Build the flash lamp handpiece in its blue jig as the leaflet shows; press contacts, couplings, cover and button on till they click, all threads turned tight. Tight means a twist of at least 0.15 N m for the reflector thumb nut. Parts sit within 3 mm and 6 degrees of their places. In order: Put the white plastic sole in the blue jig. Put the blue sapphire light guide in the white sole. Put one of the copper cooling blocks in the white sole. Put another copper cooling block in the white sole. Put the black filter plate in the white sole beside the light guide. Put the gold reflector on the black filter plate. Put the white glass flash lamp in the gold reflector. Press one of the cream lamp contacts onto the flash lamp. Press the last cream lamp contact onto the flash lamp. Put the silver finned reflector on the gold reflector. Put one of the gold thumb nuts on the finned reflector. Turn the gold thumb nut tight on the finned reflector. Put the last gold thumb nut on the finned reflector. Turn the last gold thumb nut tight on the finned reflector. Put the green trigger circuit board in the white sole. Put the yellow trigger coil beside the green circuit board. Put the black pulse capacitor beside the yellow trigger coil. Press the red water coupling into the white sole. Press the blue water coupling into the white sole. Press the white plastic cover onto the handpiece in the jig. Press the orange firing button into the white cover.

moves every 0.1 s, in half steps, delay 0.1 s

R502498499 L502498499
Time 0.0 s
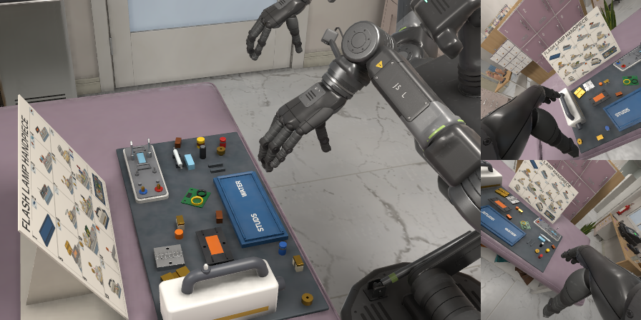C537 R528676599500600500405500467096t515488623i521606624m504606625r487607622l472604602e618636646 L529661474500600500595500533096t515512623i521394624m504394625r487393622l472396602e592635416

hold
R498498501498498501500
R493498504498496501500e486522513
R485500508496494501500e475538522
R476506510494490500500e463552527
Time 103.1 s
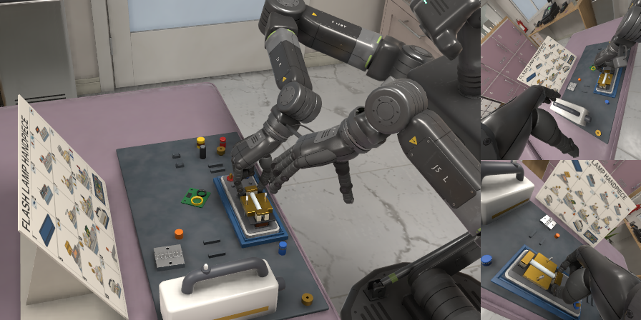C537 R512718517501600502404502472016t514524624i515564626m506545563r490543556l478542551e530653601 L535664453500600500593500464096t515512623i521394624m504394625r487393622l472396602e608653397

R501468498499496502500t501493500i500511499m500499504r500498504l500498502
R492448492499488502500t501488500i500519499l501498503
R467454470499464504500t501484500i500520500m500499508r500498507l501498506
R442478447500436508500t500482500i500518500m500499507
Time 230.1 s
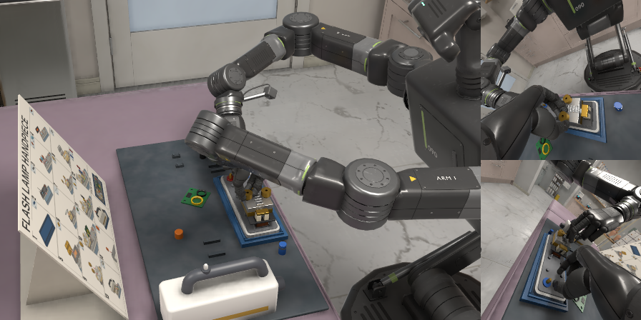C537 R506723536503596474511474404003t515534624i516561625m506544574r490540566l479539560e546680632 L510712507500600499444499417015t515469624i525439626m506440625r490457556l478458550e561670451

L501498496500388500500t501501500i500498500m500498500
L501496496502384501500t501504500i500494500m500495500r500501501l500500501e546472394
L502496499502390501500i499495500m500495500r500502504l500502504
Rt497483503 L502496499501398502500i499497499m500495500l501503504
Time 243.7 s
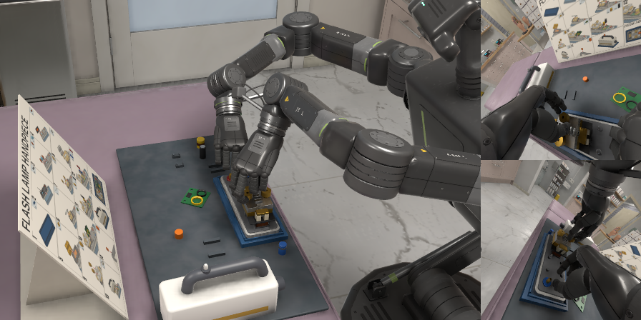C537 R506724536503597474511474404003t515534624i516561625m506544574r490540566l479539560e546679632 L510711507499600500552500586024t515473624i524434625m507434625r490460566l479461559e562656459

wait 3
Rt497485503 L501500498
hold
L501500498
hold
hold
Lt500499500i500502500m500501500
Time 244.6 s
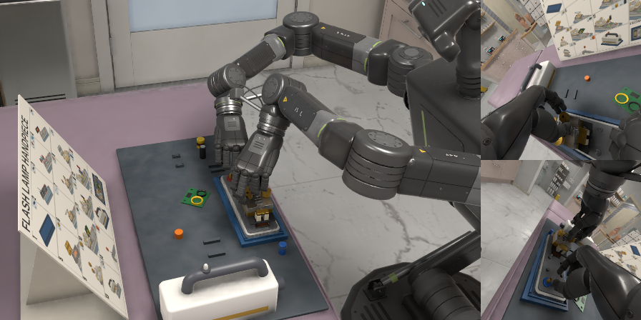C537 R506724536503597474511474404003t515534624i516561625m506544574r490540566l479539560e546679632 L510712506500600500552500586024t515473624i524434625m507434625r490460566l479461559e562656459

L501500498500508500500t500496500i500505500m500505500
Rt498485503 L501498498500520500500i500505500
L501498498500546500500t500496500i500505500m500505500
L502498499502572501500t500501500i500506500m500505500
L501498498502598501500t500498499i500502499m500501499
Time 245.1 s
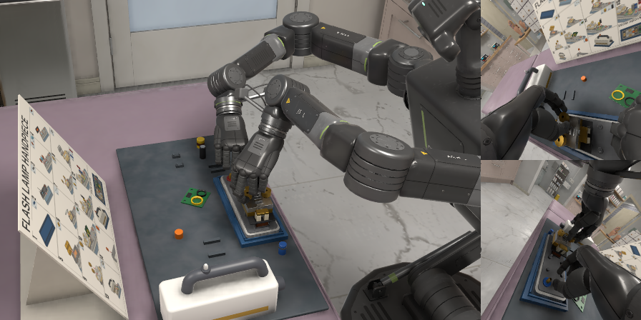C537 R506723536503597474511474404003t515535624i516561625m506544574r490540566l479539560e546679632 L510712506500600500569500573017t516470625i524439626m507438625r490460566l479461559e563655452

L502498499501612498500t500486496i499506498m499505498r500499498l500500499e530502400
L502498499500618500500t501475491i498510495m499508495r500500497l501500497
L502498499500620500500t502472489i497514495m499511495
L501498498502612501500i497515494r500500497l501499497e531522428
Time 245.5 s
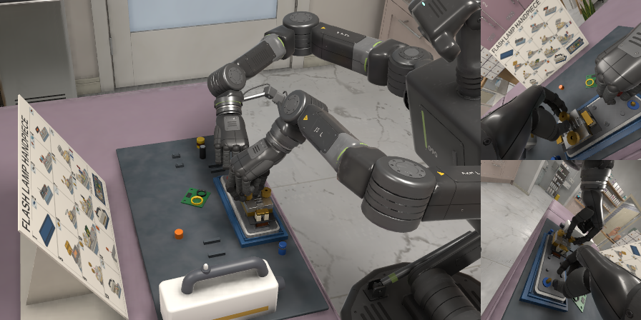C537 R506723536503597474511474404003t515534625i516561625m506544574r490540566l479539560e546679632 L510712506501600500600499505013t516467624i524439625m506441624r490460564l479461558e569658433

Rt497484502 L501498498502602501500i497517494r500500497l501499497
L500496500502594501500
L498498499502592499500r500500497l500500498
L498498499502590499500e497546495
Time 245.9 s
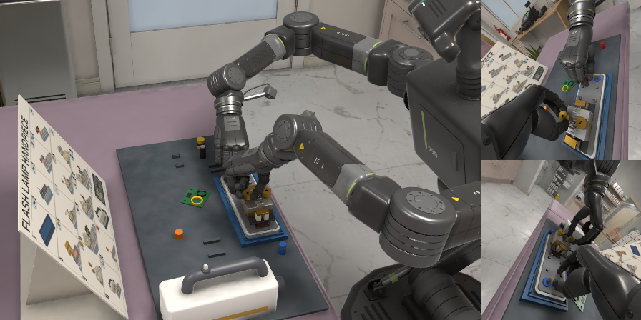C537 R506723536503597474511474404003t515534624i516561625m506544574r490540566l479539560e546679632 L510712506501600499579499439012t516467623i523438626m506441624r490460561l479460554e572664425

L501498498502588501500t501475490r500499497l500500498e488536513
L501496498502590501500
Rt497484501 L501498498500594500500
L501498498500604500500r499499499l500499499e461528574
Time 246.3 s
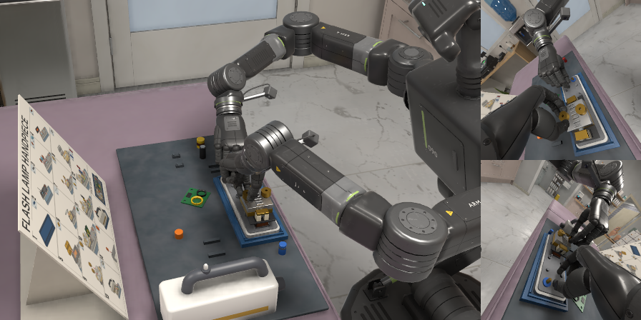C537 R506723536503597474511474404003t515534624i516561625m506544574r490540566l479539560e546679632 L510712506500600499537499407012t516467624i523438626m506441624r491459558l479460552e570670428

L500498500500612500500
L502498501500614500500e458492621
L502498501500610500500r500499499l500499499e463474639
Rt498484503 L502496499498584499500
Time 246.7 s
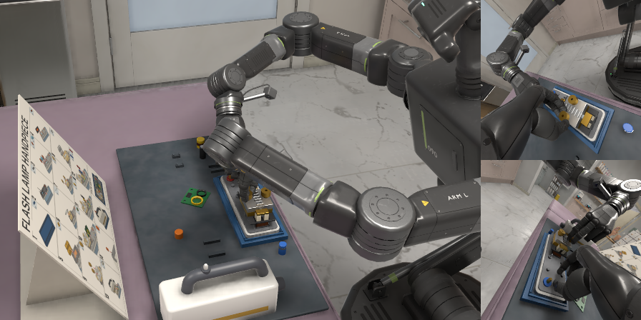C537 R506724536503597474511474404003t515534623i516561625m506544574r490540566l479539560e546679632 L510712506500600500455500411012t515467623i523438626m506441624r490459557l478459552e561672452

Rt498485503 L502496499498540499500t501478492i498516494m500509496r500499499
Lt502476490i498517493m500510495r500499499
L503498497499502502500t501483494i498513495m500507497
Lt501482494i497513495
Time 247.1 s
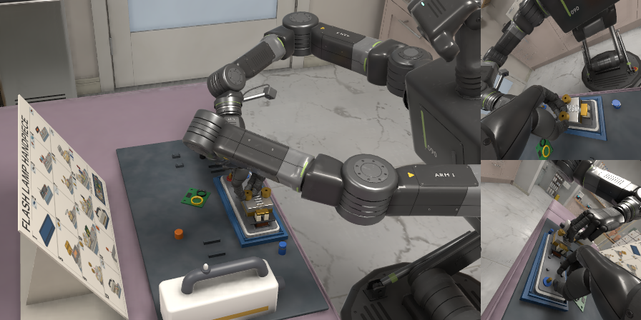C537 R506724536503597474511474404003t515534623i516561625m506544574r490540566l479539560e546679632 L510712506500600500433500426012t515467624i525439626m506440625r490458556l478458551e559670460

Lt502479492i497514494m500509496
Rt498486504 L501498498498496499500t501484494i498511496m500507497
L501498498498482499500t501495499i500503499m500502499
L501496496500462500500t500501500i500499500m500499500
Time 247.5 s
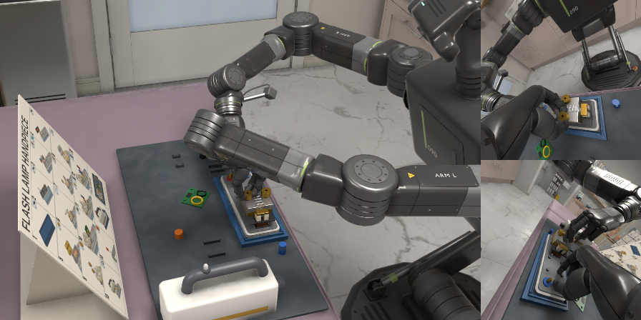C537 R506724536503596474511474404003t515534624i516561625m506544574r490540566l479539560e546679632 L510712507500600500434500425013t514468624i524439625m506440625r490457556l478458551e560670459

L501498496499430502500t500501500i500498500m500499500e519504402
L501498496499402502500t500501500i500498500m500499500
L503498497500386500500t501502500i500498500m500499500
Rt498484502 L503496497502384501500t501504500i500496500m499497499e545474396
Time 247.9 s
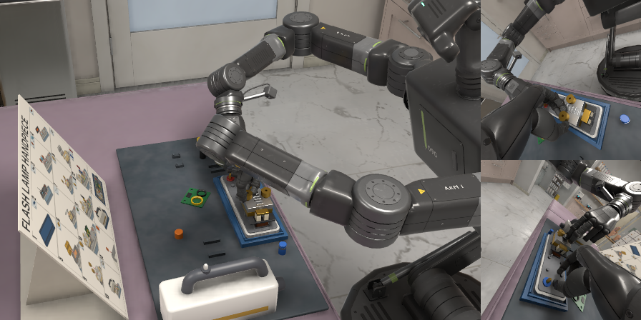C537 R506723536503597474511474404002t515535625i516561625m506544574r490540566l479539560e546679632 L510712506500600498479498402018t514469624i525436626m506437625r490457556l478458551e565671438

L502496501502392501500t500503500e544446425
L502498501502400501500
Rt497484501 L504498501502408501500m500499500r500501502l500501501e529420477
L502498501501414502500m501499501r500502506l501502506
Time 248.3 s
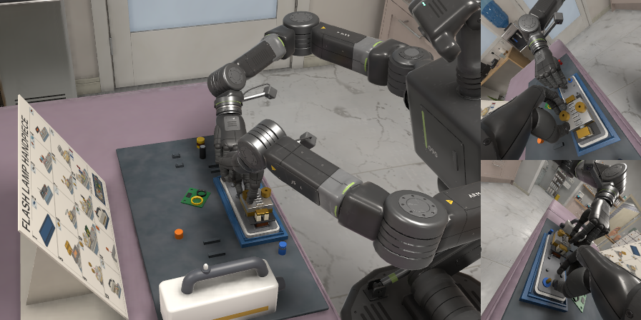C537 R506723536503597474512474404003t515534625i516561625m506544574r490540566l479539560e546679632 L510712506501600499550498413024t514472624i525433626m506434624r490457556l478458551e572658427

L502496501501416502500i499501500r500501505l500501504
L504498501502416501500t501500501r500502504l500501503
L504500501502414501500r500501505l500500502e499458535
Rt498485503 L502500501500410500500e485486539
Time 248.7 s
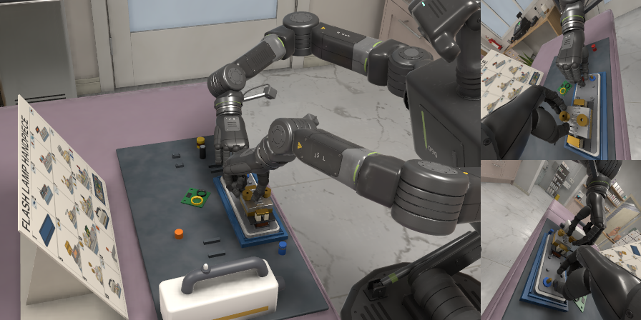C537 R506724536503597474512474404003t515534623i516561625m506544574r490540566l479539560e546679632 L510712506501600500589499454024t515473624i524434626m506433625r490460561l478460555e575644432

L499498502500400500500r500499503
L499498502500390500500r500500502l500500502e473476588
L501496502500384500500r500500501
L502498501500382500500e463520596
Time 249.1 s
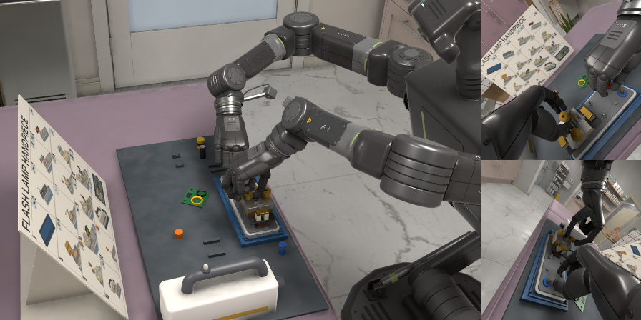C537 R506724536503597474512474404003t515534624i516561625m506544574r490540566l479539560e546679632 L510712506500600501597500522024t515473625i524434625m507433625r490460566l478460558e570640446

Rt498485503 L504500501500384500500l501500501e454570576
L504502501499394498500e455596566
L504500499499432498500
Ll500501501
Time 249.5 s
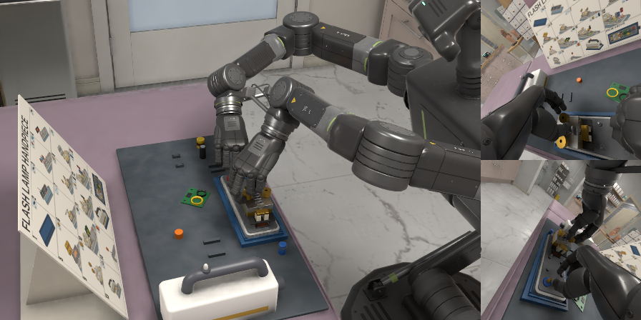C537 R506723536503597474511474404003t515534624i516561625m506544574r490540566l479539560e546679632 L510711506499600501556500583024t515473625i524434625m507433625r490460566l479460559e562654459

hold
L504500499501500498500
Lt500498500i500501500m500501500
L502500501501506498500t500494500i500505500m500505500
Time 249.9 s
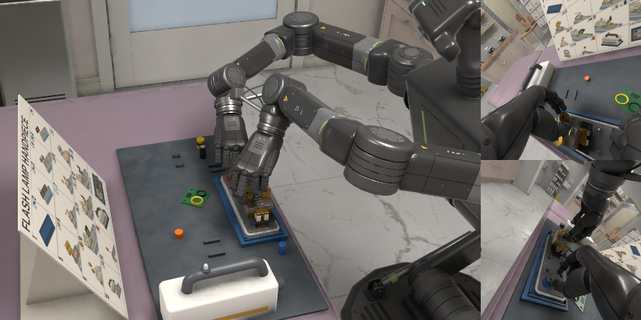C537 R506723536503597474511474404003t515534624i516561625m506544574r490540566l479539560e546679632 L510712506500600500552500586024t515473625i524434625m507433625r490460566l479461560e562654459

L501498498500516500500t500494500i500505500m500505500
Rt497484502 L501498498500540500500t500494500i500506500m500505500e502512463
L501498498500568500500t500499499i500501500m500505500e505524437
L501500496502592501500m500503500
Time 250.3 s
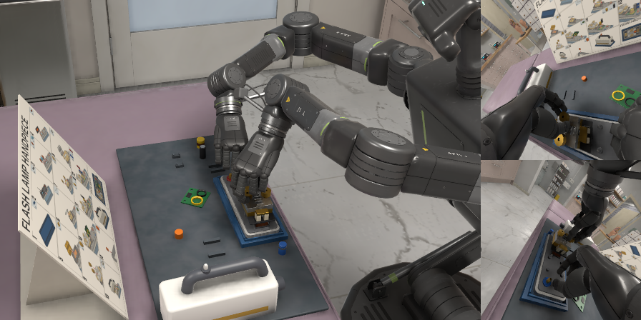C537 R506723536503596474511474404003t515534624i516561625m506544574r490540566l479539560e546679632 L510712506500600500567500575016t515469626i524438626m506439626r490460566l479461560e563656453

L501498496502610501500t500486496i499507498m500504498r500500499l500500499
L501498498502618501500t502475492i498513496m499507496r500500497l501500497e531516403
L500498500500622500500t502468487i497516494m499511494
L501498498500614500500i497516494r500500497l501499497e531528426
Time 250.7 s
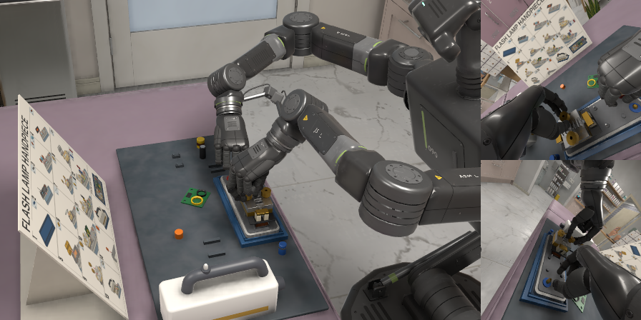C537 R506723536503597474511474404003t515534624i516561625m506544574r490540566l479539560e546679632 L510712506501600500600499508013t516467625i524438626m506441625r490460564l479461558e568660433

L499498498502606501500t502471488r500500497l501500497
L499498498502598501500i498517493r500500497
L498498499502594501500r500500497l500500498
Rt498484501 L498498499502592499500
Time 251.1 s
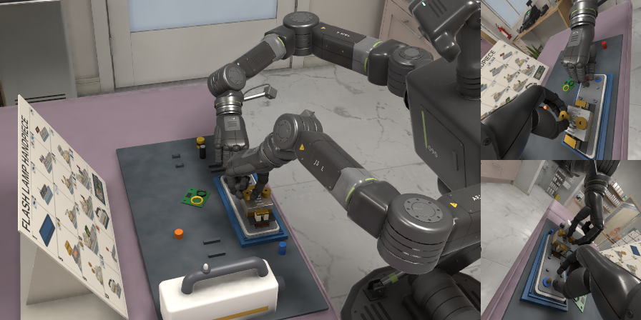C537 R506723536503597474511474404003t515534624i516561625m506544574r490540566l479539560e546679632 L510712506500600499580499440011t516466624i525439626m506441625r491460561l480461555e572667425

L500498500502594499500i496516494r500499497l500499498
L500498500500598500500
Rt498485503 L500498500500602500500
L500498500501610498500r499499499l500499499
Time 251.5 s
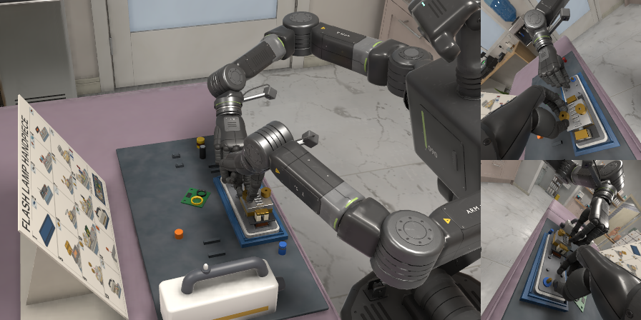C537 R506724536503597474511474404004t515533623i516561625m506544574r490540566l479539560e546679632 L510712506500600499527499404011t515466624i525439626m506441625r491460558l479460553e568676431

L500498500501616498500
L502498501501614498500e459472624
Rt498485503 L504498501500608500500i496517493m500512494r500499499l500499499e469448633
L504496501500574500500
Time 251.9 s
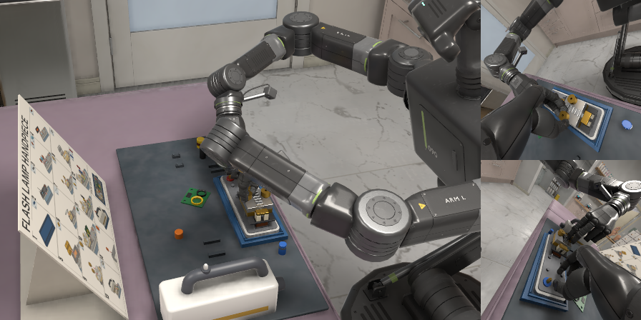C537 R506724536503597474511474404003t515534623i516561625m506544574r490540566l479539560e546679632 L510712506500600500453500412011t515465624i525439626m506440625r490459557l479459552e560672453

Rt498485503 L504496499500536500500t503475490i497516494m500511495r500499499
Lt503472488i497517493m499512494r500499499
hold
Lm500512494
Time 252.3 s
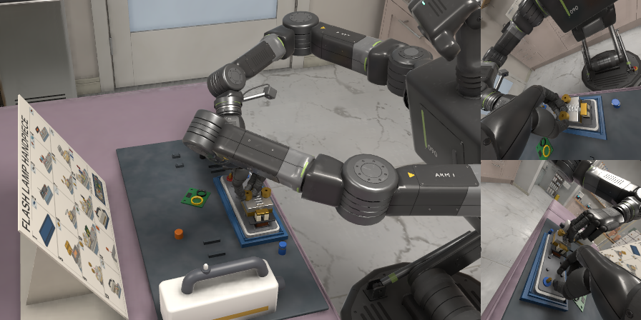C537 R506724536503597474511474404003t515534624i516561625m506544574r490540566l479539560e546679632 L510712506500600500432500426011t515465624i525439625m505441625r490458556l478458551e559670460

L502496499498494501500t502483494i497510497m500507497
L502496499498480501500t501497500i500501500m500501500e504496472
L502496499500456500500t500501500i500499500m500499500
L501498496500424500500t501501500i500499500m500499500e522500398
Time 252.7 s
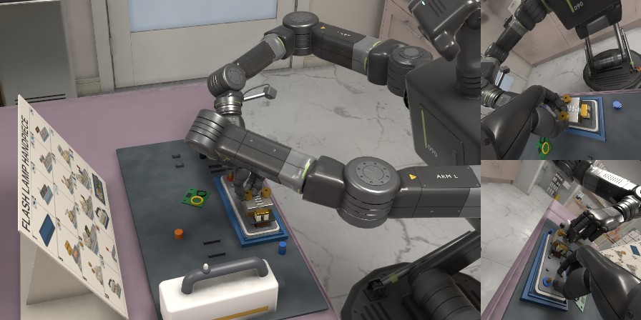C537 R506724536503597474511474404003t515534624i516561625m506544574r490540566l479539560e546679632 L510712506500600499443499418014t514467625i525438626m505439625r490458556l478458551e560670454

L501498496502398501500t501501499i500498499m500498499
L503498497502386501500t501502500i500498500m500498500e543484381
Rt498486503 L502498499502384501500t500506500i499495500m500495500r500502502l500501502
L502496501502392501500t500505500i499495500m501495500r500501503l500501503e542440433
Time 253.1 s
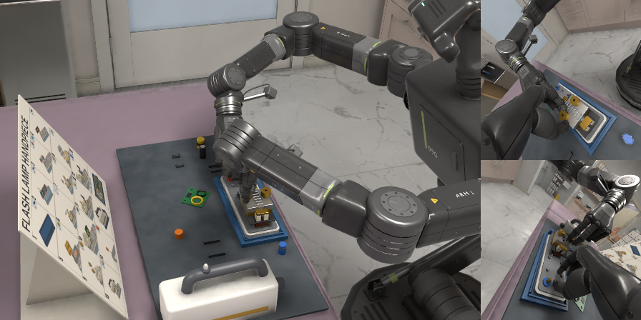C537 R506723536503597474512474404003t515534624i516561625m506544574r490540566l479539560e546679632 L510712506501600498512498401020t515470625i525434626m505435625r490458556l478458551e568667432

L502498501502402501500i499497500r500501507l501503504
L502498501501410502500i499501500m501500500r500501506l501502505e528412487
L502498501501416502500l500500503
L502496501501418502500r500500502l500500503
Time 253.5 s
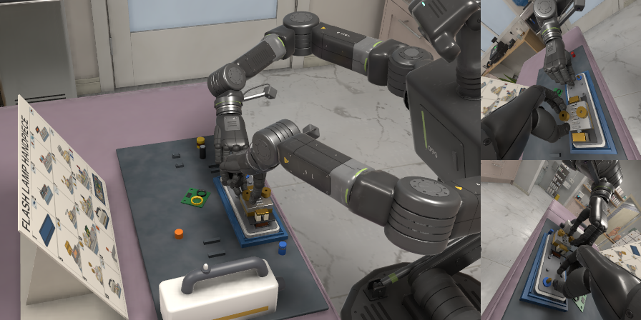C537 R506723536503597474511474404003t515534624i516561625m506544574r490540566l479539560e546679632 L510712506501600499569499428026t515473624i524433626m506433625r490460563l479461557e574650428

Rt498485502 L504498501502420501500r500500502
L504500501502420501500r500500502l500500502e495470532
L502498501500414500500r500500502l500500502e482504528
L500498500501400498500
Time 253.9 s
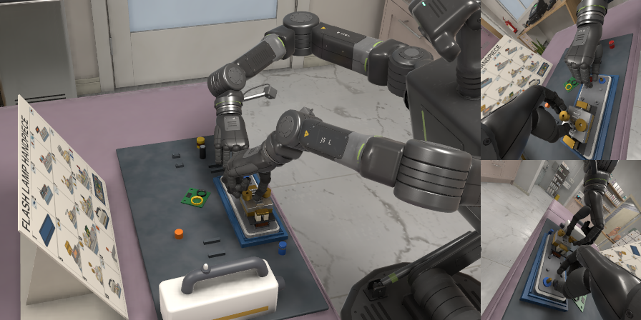C537 R506724536503597474511474404003t515534624i516561625m506544574r490540566l479539560e546679632 L511712506500600500595499468025t515473624i523433626m506433625r490460565l478461559e575641433

L500496500500390500500
L501496502500386500500
L501498502500382500500e461518595
L501498502500382500500e452568582
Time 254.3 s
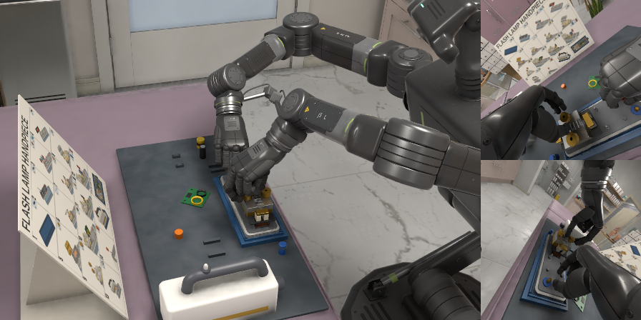C537 R506724536503597474511474404003t515534624i516561625m506544574r490540566l479539560e546680632 L510711506500600501587499550025t515473624i523433626m506433625r490460566l478461560e568641450

L504502501498392499500e454592568
Rt498484502 L506502500499432498500e471570544
L506502500
hold
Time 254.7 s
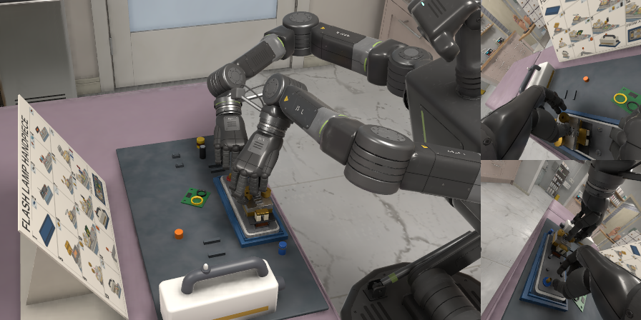C537 R506724536503597474511474404003t515534624i516561625m506544574r490540566l479539560e546679632 L510712506500600500552500585025t515473624i523433626m506433625r490460566l478461560e562654459

hold
Lt500499500i500501500m500501500
Rt498485503 L502500499500506500500t500495500i500506500m500505500
L502500499500516500500
Rt498485503 L501498498500540500500t500495500i500506500m500505500e500520463
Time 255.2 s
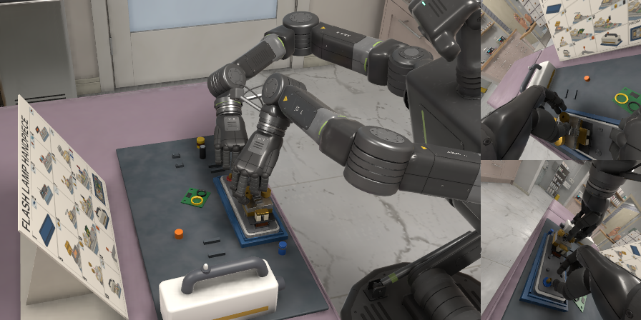C537 R506724536503597474511474404003t515534624i516561625m506544574r490540566l479539560e546679632 L510712506500600500554500584020t515471624i524436626m506436625r490460566l478461560e562654458

L501498498501568498500t500501500i500504500m500505500
L501500496501592498500t500499499i500502499m500501499
L501498496502608501500t501487496i499507497m500504497r500500499l501500499e526504406
L502498499502618501500t502476492i498511496m499508496r500500497l501500497
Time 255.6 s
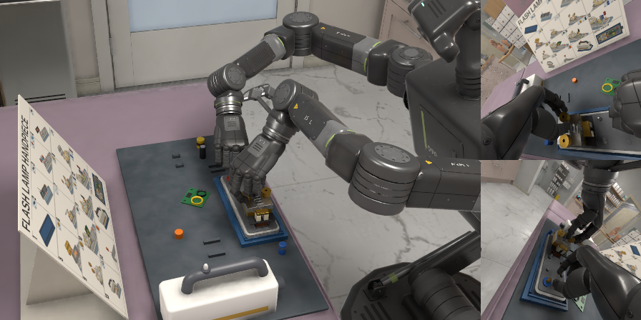C537 R506723536503597474511474404003t515534624i516561625m506544574r490540566l479539560e546679632 L510712506501600500587499548016t515471624i524439626m506440625r490460566l478461560e565657443

L502498499502622501500t503471489i497515495m499511495e538520402
L501498498502616501500i497516494r500500497l501500497
L501498498502606501500i497518493m500511495r500500497l501500497
L500498500502598501500t503475490
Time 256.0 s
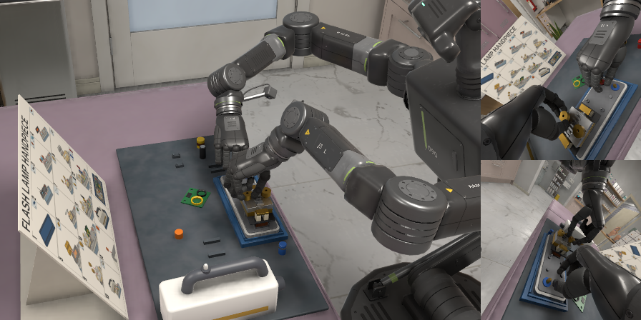C537 R506723536503597474511474404003t515534624i516561625m506544574r490540566l479539560e546679632 L510712506501600499595499470012t515466624i523438626m506441624r490460563l479461556e571662427

L500498500502596501500r500500497l500500498
L500498500502594499500r500500497l500500498
L501498498501594498500e487540517
L502498499500596500500r499499498l500499498e478530535
